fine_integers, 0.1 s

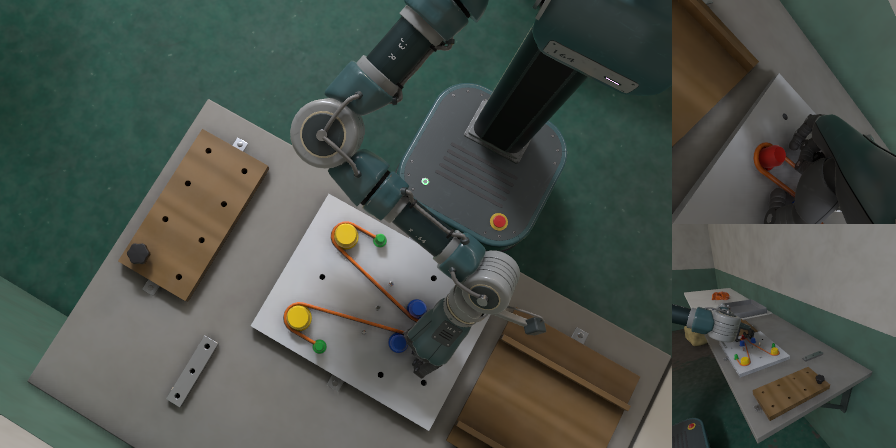R 531 30 18, -2 -17 -98, 100 0 -2, 31, tips 16 16 107, 16 81 107, 6 44 73, -10 40 63, -21 39 58. Base. Camera 622 -97 1184, -16 -9 -98, -50 87 0
53094,2996,1758,21404,21375,-2102,3104,1555,1626,10724,1564,8100,10689,649,4362,7343,-1029,4021,6296,-2135,3886,5761,0,0,0

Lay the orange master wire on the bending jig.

53159,3000,3600,21413,21381,-2123,3086,1549,1620,10729,1564,8000,10789,650,4368,7344,-1030,4020,6449,-2139,3891,5923,1,-5,1
